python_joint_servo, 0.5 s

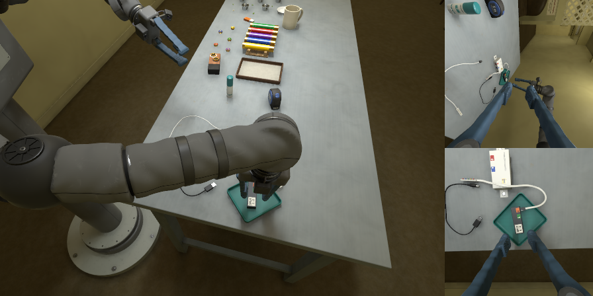R joints 84 18 -92 33 -114 99 -95, 724 -239 97, 0 11 -99, 98 -19 -2, 37. L joints 52 70 -62 131 50 -29 -51, 541 148 249, 68 -65 -34, 21 -27 94, 30. Camera 627 -498 648, 3 59 -81, 100 -6 -1
right.servo_j([1.474, 0.312, -1.600, 0.574, -1.986, 1.722, -1.652])
right.gripper.move(0.037)
left.servo_j([0.900, 1.217, -1.086, 2.284, 0.877, -0.512, -0.890])
left.gripper.move(0.030)

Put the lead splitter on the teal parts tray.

right.servo_j([1.545, 0.336, -1.570, 0.609, -2.045, 1.840, -1.686])
left.servo_j([0.900, 1.217, -1.085, 2.284, 0.877, -0.514, -0.889])
